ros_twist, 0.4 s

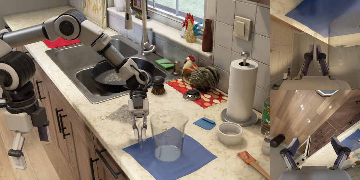R 564 -248 264, 0 0 -100, 0 100 0, 96. L 720 114 83, 23 -77 -59, 96 26 3, 9. Camera 1001 -791 759, -27 84 -46, 96 28 -5

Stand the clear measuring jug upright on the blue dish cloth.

right_twist: {linear: {x: 0.000, y: 0.000, z: 0.000}, angular: {x: 0.00, y: 0.00, z: 0.00}}
right_gripper: {position: 0.096}
left_twist: {linear: {x: 0.000, y: 0.001, z: -0.002}, angular: {x: -0.01, y: 0.02, z: 0.00}}
left_gripper: {position: 0.034}
